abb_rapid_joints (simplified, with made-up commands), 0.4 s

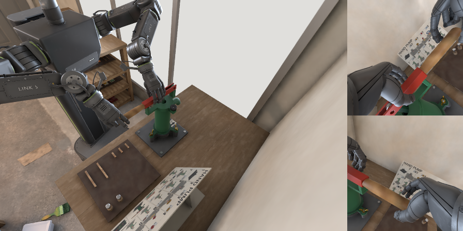R joints 125 56 -120 121 71 -56 92, 523 -174 327, 7 33 -94, 97 -23 0, 40, tips 13 13 105, 20 66 106, 5 65 105, -8 34 55, -18 32 49. L joints 119 21 -112 99 77 -52 63, 560 -18 331, 7 -1 -100, -91 40 -7, 35, tips 12 -15 105, 18 -63 105, 3 -63 105, -10 -63 102, -23 -64 91. Torso joints 748. Base. Camera 855 -434 839, -26 58 -77, 87 49 7
T_ROB_R: MoveAbsJ [125.3,56.4,-119.5,121.0,70.9,-56.4,92.0], v10, fine, tool0;
T_ROB_R: g_MoveTo 40.3;
T_ROB_R: Set_thumb [12.5,12.7,104.8];
T_ROB_R: Set_index [20.2,65.7,105.8];
T_ROB_R: Set_middle [5.3,65.4,105.2];
T_ROB_R: Set_ring [-8.0,34.2,54.7];
T_ROB_R: Set_little [-18.0,32.4,49.3];
T_ROB_L: MoveAbsJ [118.6,20.8,-112.2,98.9,77.2,-51.8,63.2], v10, fine, tool0;
T_ROB_L: g_MoveTo 34.7;
T_ROB_L: Set_thumb [12.1,-15.5,104.5];
T_ROB_L: Set_index [17.9,-62.8,105.1];
T_ROB_L: Set_middle [3.3,-62.7,104.9];
T_ROB_L: Set_ring [-10.3,-62.8,101.9];
T_ROB_L: Set_little [-22.5,-64.2,91.2];
Set_torso [748.3];
Set_base [0.0,0.0,0.0];

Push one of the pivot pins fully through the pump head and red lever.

T_ROB_R: MoveAbsJ [127.7,56.7,-117.7,119.7,75.5,-58.3,88.3], v30, fine, tool0;
T_ROB_R: g_MoveTo 40.7;
T_ROB_R: Set_thumb [12.1,12.2,104.8];
T_ROB_R: Set_index [20.2,65.2,105.9];
T_ROB_R: Set_middle [5.2,65.5,105.2];
T_ROB_R: Set_ring [-8.0,34.3,55.2];
T_ROB_R: Set_little [-18.1,32.4,49.6];
T_ROB_L: MoveAbsJ [120.8,21.0,-110.0,97.4,81.4,-54.4,60.1], v30, fine, tool0;
T_ROB_L: g_MoveTo 35.1;
T_ROB_L: Set_thumb [12.3,-15.8,104.1];
T_ROB_L: Set_index [17.9,-62.5,105.6];
T_ROB_L: Set_middle [2.9,-62.7,104.9];
T_ROB_L: Set_ring [-10.2,-62.6,101.3];
T_ROB_L: Set_little [-22.6,-64.4,91.2];
Set_base [0.3,0.1,0.0];
